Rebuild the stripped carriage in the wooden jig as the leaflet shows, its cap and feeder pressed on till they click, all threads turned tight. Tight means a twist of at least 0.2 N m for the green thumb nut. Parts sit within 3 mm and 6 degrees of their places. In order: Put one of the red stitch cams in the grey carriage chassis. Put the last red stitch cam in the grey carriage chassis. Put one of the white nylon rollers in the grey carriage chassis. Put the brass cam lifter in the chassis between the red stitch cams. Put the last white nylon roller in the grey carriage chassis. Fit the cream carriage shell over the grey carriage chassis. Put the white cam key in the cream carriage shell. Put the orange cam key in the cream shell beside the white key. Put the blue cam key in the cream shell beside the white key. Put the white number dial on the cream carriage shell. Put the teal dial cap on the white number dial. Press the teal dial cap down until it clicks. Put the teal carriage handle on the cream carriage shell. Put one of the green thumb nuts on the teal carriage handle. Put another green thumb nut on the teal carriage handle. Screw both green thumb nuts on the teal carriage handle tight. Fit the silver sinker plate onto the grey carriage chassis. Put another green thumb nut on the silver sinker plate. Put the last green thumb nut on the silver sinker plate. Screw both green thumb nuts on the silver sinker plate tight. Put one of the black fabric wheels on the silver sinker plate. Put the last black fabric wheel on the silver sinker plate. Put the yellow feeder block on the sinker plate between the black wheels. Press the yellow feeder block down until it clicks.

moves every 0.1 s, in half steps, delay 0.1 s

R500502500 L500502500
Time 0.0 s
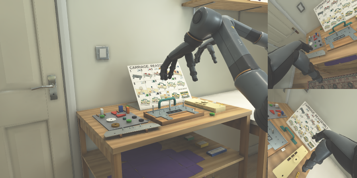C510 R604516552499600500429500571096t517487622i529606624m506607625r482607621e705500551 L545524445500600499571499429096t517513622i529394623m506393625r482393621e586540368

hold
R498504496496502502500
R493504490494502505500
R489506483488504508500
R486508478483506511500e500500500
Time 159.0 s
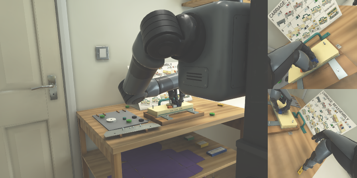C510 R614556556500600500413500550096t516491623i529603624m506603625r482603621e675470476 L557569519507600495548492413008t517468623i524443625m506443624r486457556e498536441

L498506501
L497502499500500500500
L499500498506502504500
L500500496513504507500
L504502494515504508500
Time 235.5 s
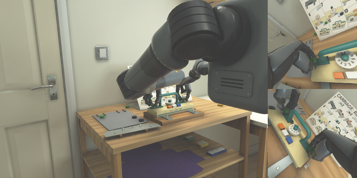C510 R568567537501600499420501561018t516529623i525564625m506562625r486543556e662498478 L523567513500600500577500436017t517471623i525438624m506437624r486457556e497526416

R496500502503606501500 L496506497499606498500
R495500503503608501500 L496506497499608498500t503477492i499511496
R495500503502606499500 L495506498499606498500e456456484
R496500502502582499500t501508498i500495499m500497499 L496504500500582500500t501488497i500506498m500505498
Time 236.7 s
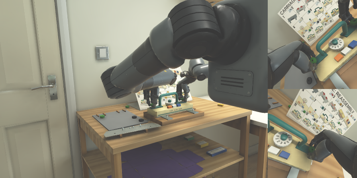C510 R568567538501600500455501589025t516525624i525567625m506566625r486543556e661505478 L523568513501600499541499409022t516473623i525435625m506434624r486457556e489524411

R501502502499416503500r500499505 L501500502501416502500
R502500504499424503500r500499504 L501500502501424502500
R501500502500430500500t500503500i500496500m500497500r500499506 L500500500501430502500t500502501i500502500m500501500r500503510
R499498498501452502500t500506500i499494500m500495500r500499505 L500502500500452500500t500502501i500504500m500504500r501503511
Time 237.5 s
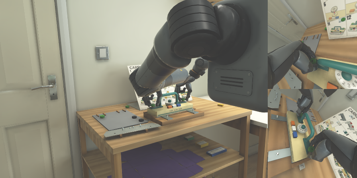C510 R568567538501600500405501532020t516528623i525565625m506564624r487540566e660496480 L522568514501600500594499465022t517475623i525437625m506436625r487460567e508525422

R496502497501582502500t504528489m500488494r500500497e516562483 L501502497500582500500t502475492i499512496m500511495r500500497
R497502499501592502500i499485495r500500497e498570487 L499502498500592500500t502475490i499513495m500513494r500500497
R498502501502602499500t505526490m500488495r500500497 L499502498498602501500r500500497
R496502502502606499500t505525491i499486495r500500497 L496502497497606499500r500500497
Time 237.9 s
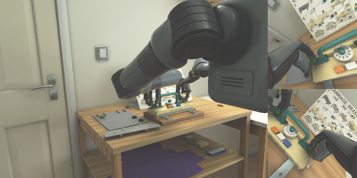C510 R568567537500600499439501579017t515531623i525564625m506563624r487540562e663506477 L523568513500600500557500418016t517470623i525439624m506436624r487460563e493525414

R496502502502608499500t505524491m500489495 L496502497499606498500t502476491r500500497
R499500503502606499500t505523492i499488496m500490496r500501497 L495502498499604498500
R499500503502578499500t504522492m500491496 L494500501502576499500i499512496r500499498e474460497
R499500503501536497500t504521493i499489497m500492497 L495500503502534499500
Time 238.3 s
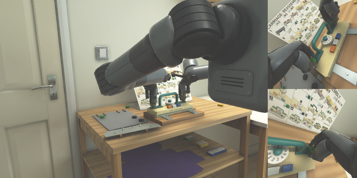C510 R568567538499600499513501599017t516530623i525564624m506563624r487541558e650516479 L523568513499600499482499402016t518470623i525439624m506436624r487460559e482519408

Rr500501499
Rt504520494 Lt500477491m500512495r500499499
R499502503502500499500t503519494i499490497m500492497r500501499 L496500502500500500500t500478492i499511496m500511495
R498500501t501509498i500495499m500496499 L496500502500502500500t500489497i500505498m500505498
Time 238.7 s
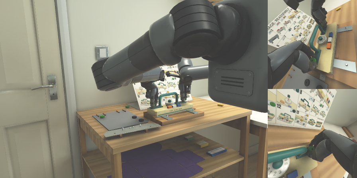C510 R568567538500600499529501596017t516530623i525564625m506563624r487542557e646518479 L523568513500600500468500405016t518470623i525439624m506437623r487459558e480516408

R500498500500502500500t500501500i500501500m500501500r500499501 L496498502t501500500i500499500m500501500r500501501
R501500502498476501500t500499500i500501500m500501500r500499501 L496498502500476500500t500501500m500499500e504512498
R498500501498434501500i500502500m500502500e555470494 L498500501500434500500t500501500i500499500m500499500
R501502497500406500500t501499499i500503500m500502500 L501502502500406500500
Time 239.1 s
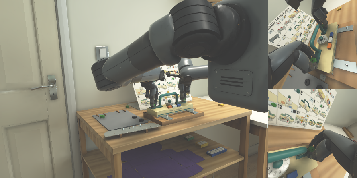C510 R568567538500600500523500597021t516527624i525565625m506564624r487542557e648517479 L523567513500600500473500404020t519472623i525436624m506435624r487459558e481517407

R503502496500396500500i500502500 L504502503502396499500
R504504498498394501500 L502504504503396501500
R502504499498400501500r500500501e538446496 L499504503501400502500
R500502500499406503500r500499503e517436507 L500502500501406502500
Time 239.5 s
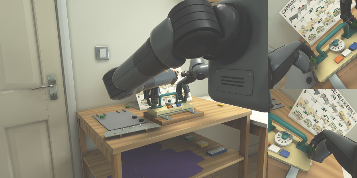C510 R568567538501600499451501587024t517527623i525567625m506566624r487542557e661510477 L523567513501600500545500411021t518473623i525436624m506435624r487459558e490525411

R501500502499414503500 L500502500501414502500t500499499
R503500501498422501500 L499502503500422500500
R501502497498436501500t500503501i499494500m500495500r500500507 L500502500500436500500t499501501i500498501m500504501r500501508
R496502497499462503500 L502502499501464502500t499502501e534486523
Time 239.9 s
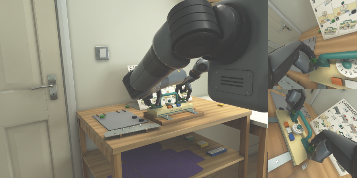C510 R568567538501600500409501541024t517526623i525567625m506566624r487541560e662500479 L522568514501600500590499456022t518474623i525436624m506435624r487459558e506526421

R500502500500500500500t500503501i500499500m500501500r500500505 L502504499499500503500t499498500i500501500m500500499
R501502497499540498500t501504499i500496499m500499499e516504492 L502504499498542501500t501486497i499507498m500504497r500499500
R501502497500566500500t502515495i499491497m500493497r500500498e521528485 L501502497497568499500t502476492i499511496m500509495r500500497
R496502497500582500500t503523492i499486495m500487495r500500497e515564477 L501502497497582499500t501487496i500505498m500506497
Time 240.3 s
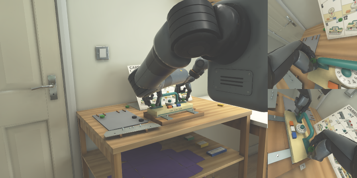C510 R568567538501600499407501538021t516528624i525565625m506565625r487540566e661501479 L523568514500600500591500458019t517472623i525437624m506436624r487460566e506526421

R497502499502596499500t503523492i499485495m500487495r500500497 L499502498500594500500t500486496i500506498m500507497r500500497
R497502499503604501500t503523492i499485495m500487495r500500497 L498500496500604500500t501482494i499508497m500510496r500500497
R498500501503608501500r500500497 L498500496499608498500t501479492i499509497m500511496e427474458
R498500501502608499500i499486496m500488495r500500497 L496500497497608499500t501476491i499510496m500512495r500500497
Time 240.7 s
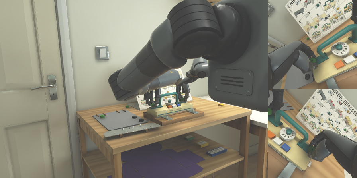C510 R568567538500600499452501587017t516530623i525563625m506563624r487540563e661514475 L523568513500600500545500410017t518471623i525438623m506436623r487460562e491525412

R498500501502606499500t503522492i499487496m500489495r500500497 L495500498500606500500t501475491i499511497m500513495
R498500501502586499500t502513497i499493498m500494498r500500499 L494498501502584499500t500486496i500506498m500507497r500500499
R500500500502548499500t500501500i500499500m500499500r500500502 L494498501502546499500t500499500i500501500m500501500r500500502
R500500500501498497500t500499500i500501500m500501500r500500502 L496500502500498500500t500501500i500499500m500499500r500500502
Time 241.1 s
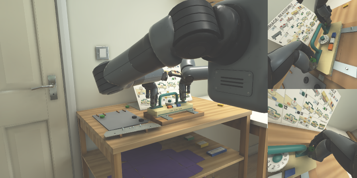C510 R568567538499600499523501597017t516529623i525563625m506563624r487540559e647523477 L523567513500600500472500404016t518470623i525438624m506436623r487460559e481518407

R500502500499446498500t500499500i500502500m500501500 L499500503500446500500
R499502498500414500500t500499499i500502499m500502499e572464492 L499502503500412500500
R501502497500400500500 L501502502502400499500
R501502497498394501500i500501500 L501502502502396499500t500498499e550522533
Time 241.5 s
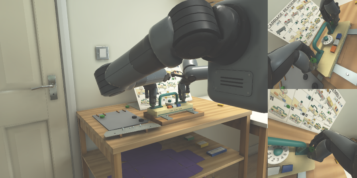C510 R568567538500600500494500600022t516527624i525566625m506565625r487541561e653520476 L523567513500600499502499400021t518473623i525436624m506435624r487460561e484521408

R502502499498394501500m500501500 L499502503503394501500t500498499i500502499
R500500500499398503500e529442503 L499502503503398501500t500498499m500502499
R502502499499406503500 L501502502503406501500t501497500m500501500
R503500501499414503500 L498502501500414500500t501496500
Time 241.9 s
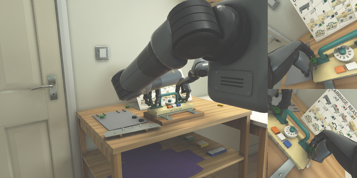C510 R568567537501600500426501567024t516527623i525567625m506566624r487541561e663510476 L523567513501600500572500430020t517473622i525437623m506435623r487460561e497526416

R500500500499434503500t500503501i500495500m500496501r500500505 L500502500500434500500t500502501i500496501m500503501r500500506e563484540
R497500499499462503500i500499500m500501501 L500502500498464501500t500497500i500498501m500500501
R497500499498504501500t500504501r500500504 L500502500498506501500t501487497i500503499m500504498r500500502
R499502498499548498500t501505499i500495499m500497499e517510489 L502502499498548501500t502479494i499509498m500508496r500500497
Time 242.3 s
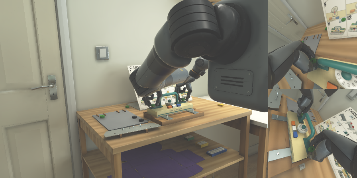C510 R568567538500600500403500525021t516528624i525565625m506565625r487540565e661506478 L523568514500600500596500471022t517474623i525435624m506436625r487460565e510524423

R496502497499576498500t502516495i499489497m500490496r500500498e517542480 L499502498500576500500t501487496i500505499m500506497r500500497
R495502498500592500500t503525490i499484495m500485494r500500497e503574474 L499502498500594500500t501486496i500505499m500508497r500500497
R496502500503604501500r500500497 L499502498498604501500t501482494i500506498m500509496r500500497
R497500499503610501500t504524491i499485495m500487495r500500497 L498502496497608499500t501479493i499507498m500510496
